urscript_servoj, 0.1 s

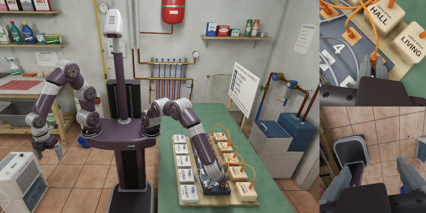R joints 31 -5 18 125 0 41 -31, 286 -324 151, 0 0 -100, 0 -100 0, 94. L joints 33 42 12 81 136 -58 -59, 371 549 81, -37 45 -81, 80 60 -3, 12. Torso joints 726. Base. Camera 965 223 823, -88 2 -48, 1 100 1
servoj([0.5442, -0.0855, 0.3164, 2.1847, 0.0000, 0.7243, -0.5442]) # right
rq_move(0) # right
servoj([0.5811, 0.7383, 0.2133, 1.4125, 2.3800, -1.0084, -1.0266]) # left
rq_move(224) # left
set_torso([0.726])
set_base([0.000, 0.000, 0.0000])

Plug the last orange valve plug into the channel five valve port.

servoj([0.5441, -0.0852, 0.3169, 2.1849, -0.0002, 0.7233, -0.5440]) # right
servoj([0.6008, 0.7489, 0.2082, 1.3988, 2.3735, -1.0038, -1.0444]) # left
rq_move(255) # left
set_base([0.000, 0.000, -0.0003])
